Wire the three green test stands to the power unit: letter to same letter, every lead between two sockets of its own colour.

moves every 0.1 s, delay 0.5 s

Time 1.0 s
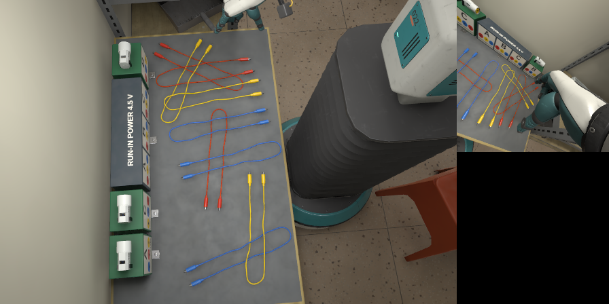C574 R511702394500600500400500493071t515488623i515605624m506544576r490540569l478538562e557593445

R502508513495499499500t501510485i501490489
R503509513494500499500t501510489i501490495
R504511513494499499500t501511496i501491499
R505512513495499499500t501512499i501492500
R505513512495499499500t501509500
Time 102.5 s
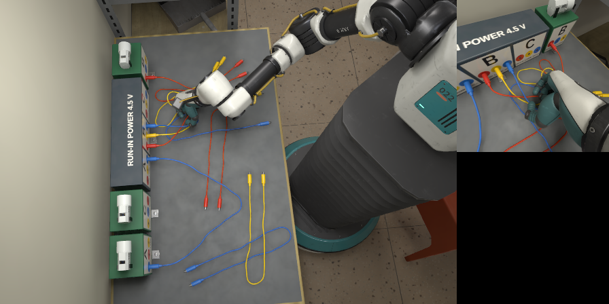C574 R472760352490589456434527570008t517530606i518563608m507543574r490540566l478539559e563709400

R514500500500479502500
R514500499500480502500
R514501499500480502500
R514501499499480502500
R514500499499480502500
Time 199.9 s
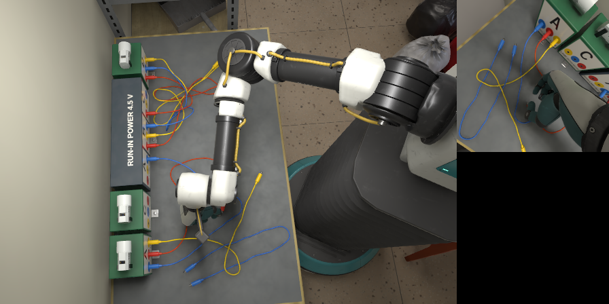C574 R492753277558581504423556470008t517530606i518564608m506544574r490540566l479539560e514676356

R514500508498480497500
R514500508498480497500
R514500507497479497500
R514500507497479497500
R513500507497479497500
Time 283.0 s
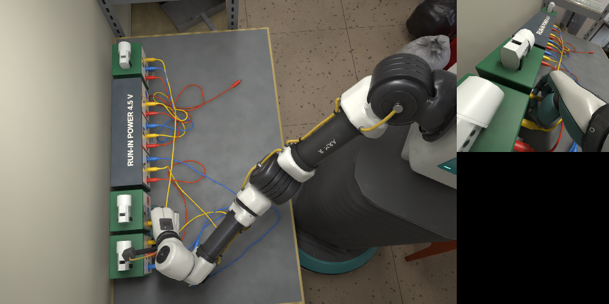C574 R448766274463593499496500600000t515539604i518559608m506545562r490544556l478542550e531706293

hold
R503497499t502513492i503485491
Rt500501499i500498499
R504497500t500498500i500501500
R504497500t500496500i499504500
R505497500t500494501i499505499m500499502r500499502l500499501
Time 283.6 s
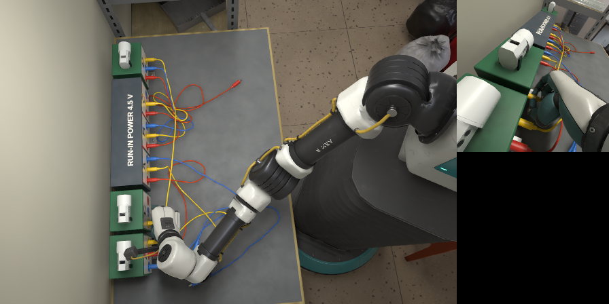C574 R449766274462593498495500600000t517538605i518558608m506545562r490544556l478542550e532708297

R506494500t500494501i499505499m500499506r500498504l500499503
R509489501t501497501i500502500m500500507r500498507l501498506
R513484502501499500500m500500506r500499504l500500504
R520482502501496500500i500499500m500500505r500500504l500500502
R524483501500491501500m500499505r500500502l500500502
R524487499499486501500r500500502
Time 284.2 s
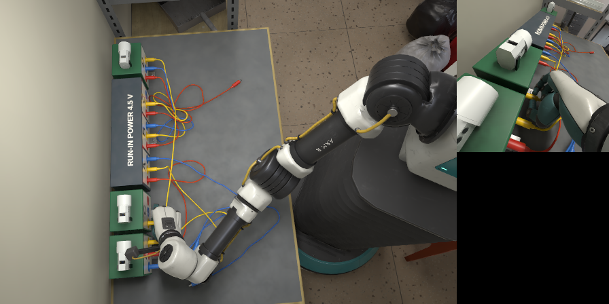C574 R450765274462593498495500600005t517534606i518562608m506545563r490543556l478541551e532708297

R521489498500482501500r500500502
R517491497500480502500l500500502
R515493497499479502500r500499501
R515495497499480502500r500499501l501500501
R515495497499480502500l501499501
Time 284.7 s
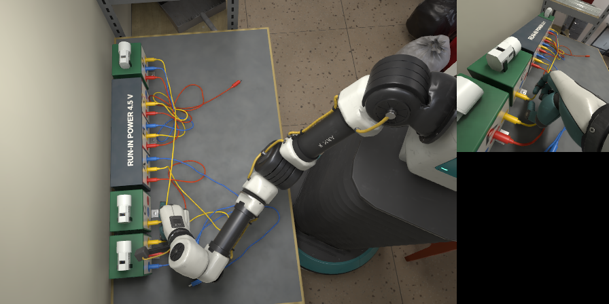C574 R458758274462592495487500599008t518531607i518564608m506544573r490541564l478540557e538714308

R515497496499480501500
R515498496499479501500
R515499496499479501500
R515500496499479502500
R514502496498480502500
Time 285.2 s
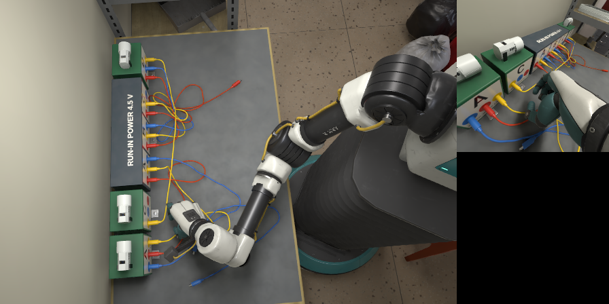C574 R466755272463591482455500589008t518531607i518564608m506543574r490540566l479540559e546718323

R514503496498480501500
R514505496498480501500
R514506496499480501500
R513510495499481501500
R511513493499483500500
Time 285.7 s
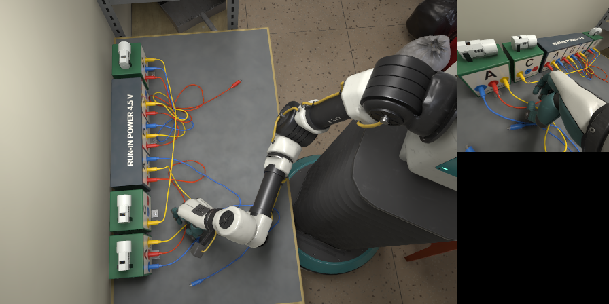C574 R473755270470590469429500570008t518531607i518564608m506543574r490540566l479539560e550718334

R506519492499489500500
R502521492499495500500
R500514494
R501505497
hold
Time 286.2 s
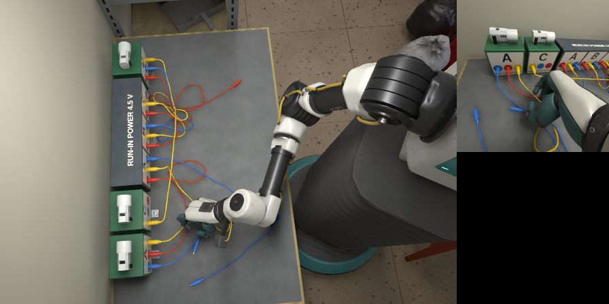C574 R480758268481589459409500542008t518531607i518564608m506543574r490540566l479539560e554716346

hold
hold
hold
R500499499
R499500499
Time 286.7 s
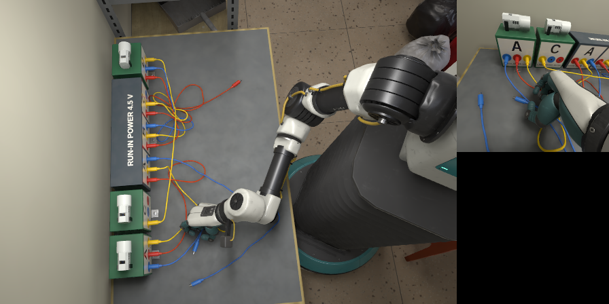C574 R481766265485588456405500532008t518531607i518564608m506543574r490540566l479539560e556717346

hold
R499499499
hold
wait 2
R501500493
R500502487
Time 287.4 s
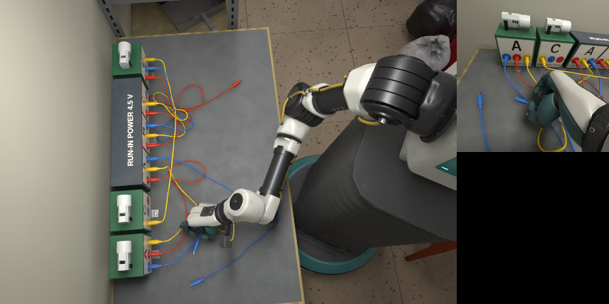C574 R481766265485588456405500532008t518531607i518564608m506543574r490540566l479539560e556717345

R500504481500499500500
R500506480
R500507482500499500500
R500508488
R500508493
R500507498
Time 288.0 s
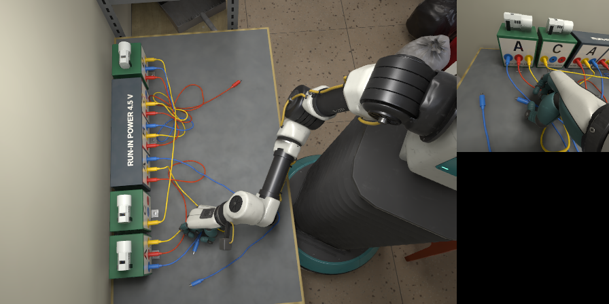C574 R481767263485588456405500532008t518531607i518564608m506543574r490540566l479539560e557718343

R498507501
R497508503
R500505503
R505502503
R509499502
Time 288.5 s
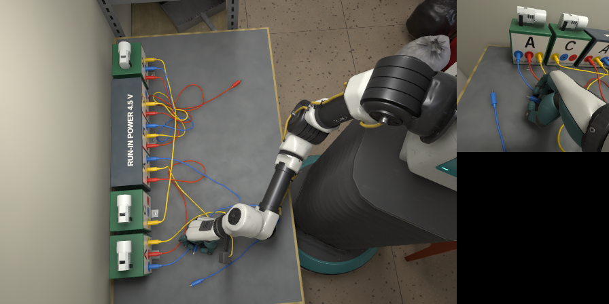C574 R480771255486588456405500531008t518531607i518564608m506543574r490540566l479539560e558721334

R510499501
R506500501
R501502501
R498503500
R499504499
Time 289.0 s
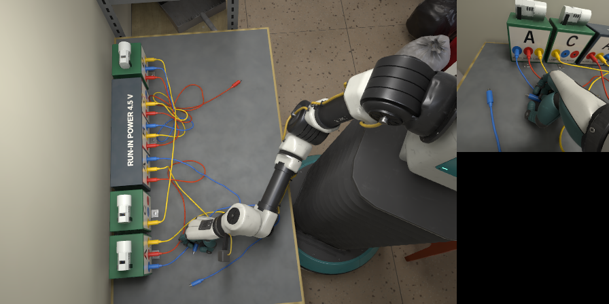C574 R480774257486588455405500531008t518531607i518564608m506543574r490540566l479539560e559721335

hold
hold
hold
Rt499504500i500495500
hold
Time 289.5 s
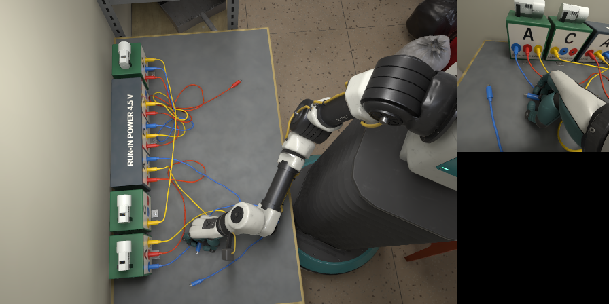C574 R482775257486588455405500531008t518531606i518564608m506543574r490540566l479539560e560721335

hold
Rt500502500i501495500
Rt500502500
R501502500t500498500i500499500
Rt501509495i502491495m500500499r500500499l500500499
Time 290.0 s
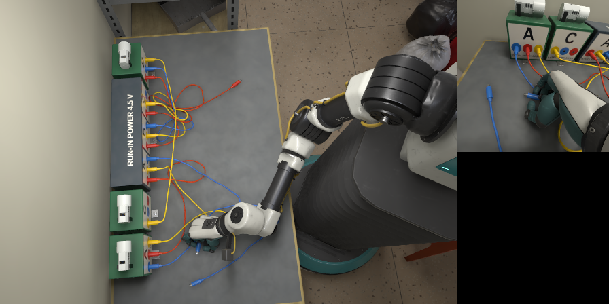C574 R482775257485588455405500531005t518532606i518562608m506543574r490540566l479539560e560721335

Rt502519489i504482488m500500497r500500497l500500497
Rt503525484i505477483m500500497l501500497
Rt503524484m500500497r500500497
R501496500t503524483m500500497r500500497l501501497
R502488500m500500497
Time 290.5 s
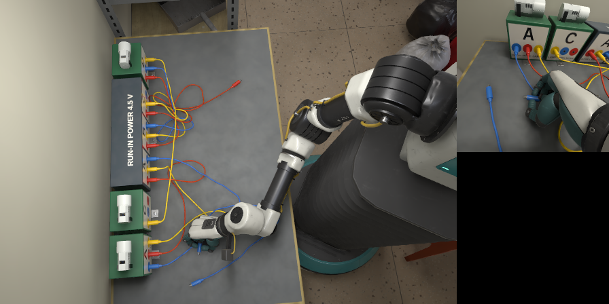C574 R481775257485588455405500531002t518534606i519558608m506543574r490540566l479539560e560721335

R501476500t503524483i505477483m500500497r500500497l500500498
R501465499t503521486i505479486m500500497r500500497l500500498
R498460501500503499500t502517490i504483490m500500497l500500498
R494461506500509497500t501513493i503486493m500500497r500501497l500501498
R490468510500514496500t501511494i503488494m500500497l500501498
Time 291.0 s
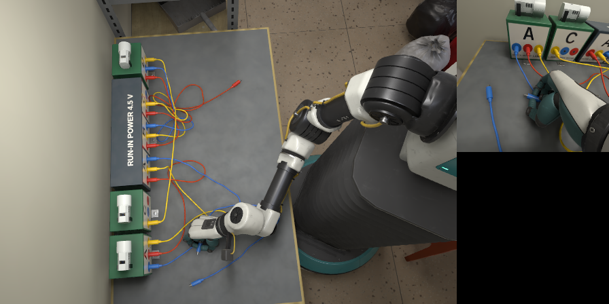C574 R481775257486588455405500531000t518537605i519557607m506544569r490540561l479540555e560721335

R488479511500517495500t501513492i503487492m500501498r499501498
R488488512500519495500t502516490i504485490r499501499l500501499
R487491512499519495500t501512493i503488493m500501499
R488492512499519495500r500502499
R487494513498519494500
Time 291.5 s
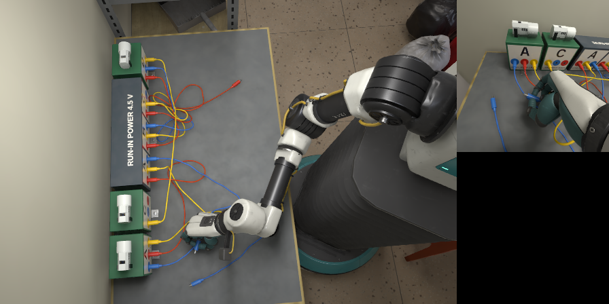C574 R480758259484589456408503538000t518536606i518557608m507544564r491541557l479540552e554718338

R487496513498519494500
R487497513498519495500
R487498513498519495500
R488499513497518496500
R487500513496518496500
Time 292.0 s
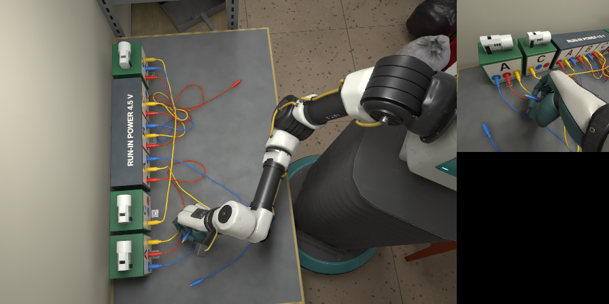C574 R474753265479589460423510563000t518536606i518557608m507545562r490542556l478541551e547717336

R488503513496519496500
R487505513496519496500
R487507513496519496500
R486507512496518497500
R487509512496517497500
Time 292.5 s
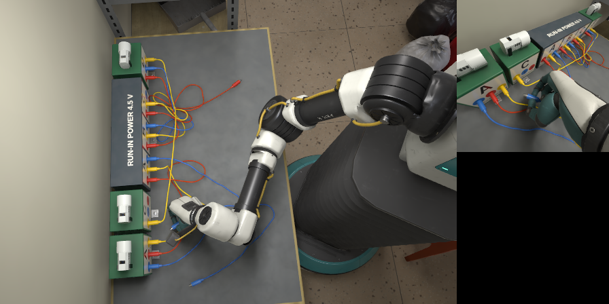C574 R466753273474589463451521585000t518536606i519557608m507545562r490543555l478541551e537712334

R487512511496515498500
R487517508496512498500
R489518505498508499500
R492515501
R497509500
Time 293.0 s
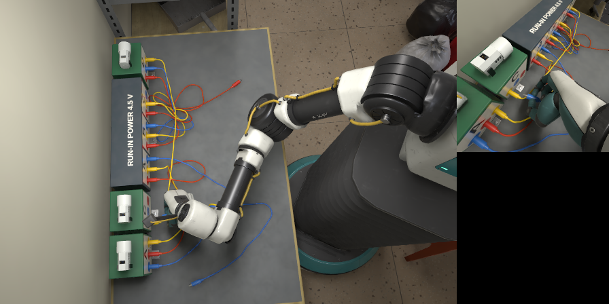C574 R460756279469589466479529593000t518536606i519557608m507545562r490543555l478541551e532709333

R499503499
hold
R501499500
hold
hold
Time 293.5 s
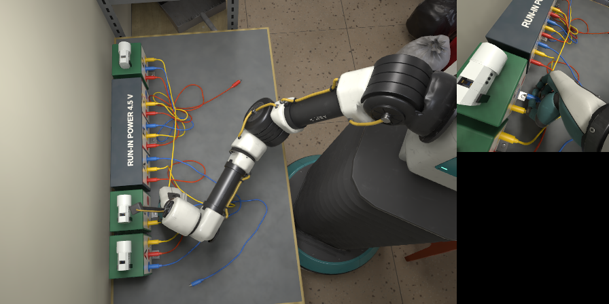C574 R453765283465588467497534594000t518536606i519557608m507545562r490543555l478541551e530709329

hold
R498498499499500502500
R495498499499500503500
R494498499500500503500
R495498499
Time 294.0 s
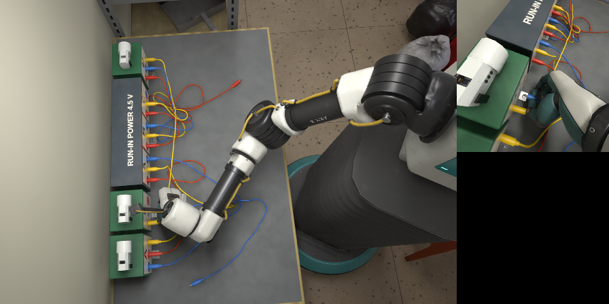C574 R453766283465588467497534594000t518536606i519557608m507545562r490543555l478541551e530709328

R496498499
R496498499
R496497499
R495497498t502515491i503485491
Rt503518489i504483489
